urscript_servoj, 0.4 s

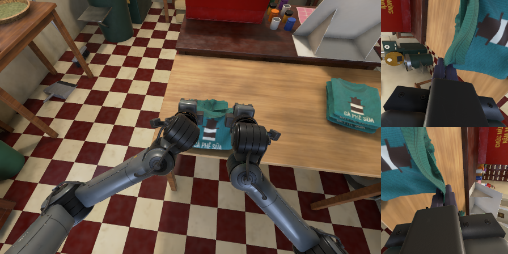R joints 33 15 -47 111 49 -81 -90, 614 -93 950, 83 1 -56, 56 0 83, 7. L joints 40 20 -54 111 22 -85 -55, 609 61 951, 83 0 -56, -56 -1 -83, 6. Torso joints 317. Base. Head 8 58. Camera 228 9 1436, 53 7 -85, 14 -99 0
servoj([0.5821, 0.2537, -0.8205, 1.9301, 0.8491, -1.4204, -1.5744]) # right
rq_move(237) # right
servoj([0.7000, 0.3472, -0.9405, 1.9317, 0.3881, -1.4885, -0.9629]) # left
rq_move(238) # left
set_torso([0.317])
set_base([0.000, 0.000, 0.0000])
set_head([0.1393, 1.0110])

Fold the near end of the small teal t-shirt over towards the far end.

servoj([0.5651, 0.1722, -0.7228, 1.8541, 0.7807, -1.4478, -1.6185]) # right
rq_move(240) # right
servoj([0.6447, 0.2539, -0.8166, 1.8593, 0.3325, -1.5044, -1.0512]) # left
rq_move(240) # left
set_head([0.1375, 1.0110])
